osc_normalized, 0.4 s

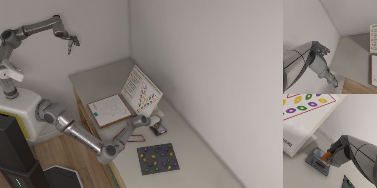R 484 -762 65, 18 -20 -96, 76 -59 27, 0, tips 17 42 133, 25 57 135, 7 55 135, -11 47 60. L 672 -54 492, 0 0 -100, -100 0 0, 104, tips 9 10 133, 25 -112 135, 6 -113 135, -11 -113 131. Base. Camera -747 -995 1547, 70 20 -68, 29 -96 1

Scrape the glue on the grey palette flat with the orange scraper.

[-0.035, 0.075, 0.038, 0.171, 0.191, -0.002, 1.00, 0.000, 0.000, 0.000, 0.000, 0.000, 0.000, 0.000, 0.000, 0.000, 0.000, 0.000, 0.000, 0.000, 0.000, 0.000, 0.000, 0.000, 0.000, -1.00, 0.000, 0.000, 0.000, 0.000, 0.000, 0.000, 0.000, 0.000, 0.000, 0.000, 0.000, 0.000, 0.000, 0.000, 0.000]
